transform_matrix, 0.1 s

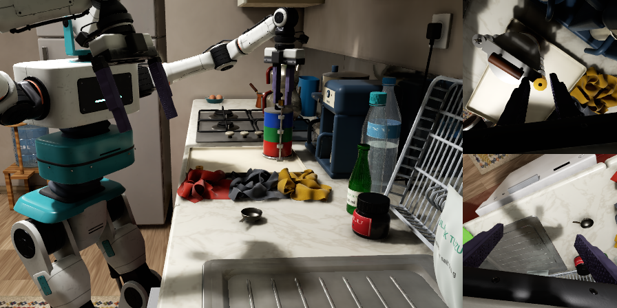R 508 -241 270, 38 0 -93, 0 100 0, 128. L 512 407 213, 0 0 -100, 97 -25 0, 36. Base. Camera 1061 -867 446, -48 83 -29, 86 50 0
right matrix: -0.927 -0.004 0.375 0.508 -0.004 1.000 0.001 -0.241 -0.375 -0.001 -0.927 0.270; gripper: 0.128
left matrix: 0.253 0.967 -0.003 0.512 0.967 -0.253 -0.002 0.407 -0.003 -0.003 -1.000 0.213; gripper: 0.036
base: 0.000 0.000 0.000

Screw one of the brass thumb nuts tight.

right matrix: -0.927 -0.004 0.375 0.508 -0.004 1.000 0.001 -0.240 -0.375 -0.001 -0.927 0.270
left matrix: 0.255 0.967 -0.003 0.512 0.967 -0.255 -0.003 0.407 -0.003 -0.002 -1.000 0.213; gripper: 0.032
